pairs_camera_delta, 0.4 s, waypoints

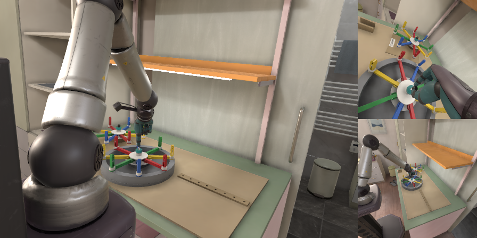R -169 96 964, -10 96 27, -20 -28 94, 3, tips 16 33 124, 17 57 126, 6 45 63, -10 43 56, -22 42 51. Base. Camera 483, 8 -96 -26

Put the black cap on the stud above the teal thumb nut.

position x=+1 y=+1 z=+0 grip=-3 thumb thumb_x=+1 thumb_y=+13 thumb_z=-4 index index_x=+1 index_y=-12 index_z=-5 middle middle_x=+0 middle_y=-1 middle_z=+1 ring ring_x=+0 ring_y=-1 ring_z=+0 little little_x=+0 little_y=+0 little_z=+0
